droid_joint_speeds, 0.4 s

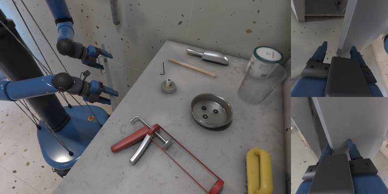R joints -29 -10 110 10 -51 76, 464 37 841, 59 49 -65, -49 -42 -76, 53. L joints -44 -28 129 -50 -105 -12, 303 227 867, 42 62 -67, -52 -44 -73, 77. Torso joints 664. Camera 841 -366 1460, -29 58 -76, 90 44 -1

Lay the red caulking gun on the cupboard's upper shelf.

[0.02, 0.01, 0.00, 0.04, -0.03, -0.03, 0.47, 0.11, 0.23, 0.37, -0.05, -0.23, -0.45, 0.18, 0.000]
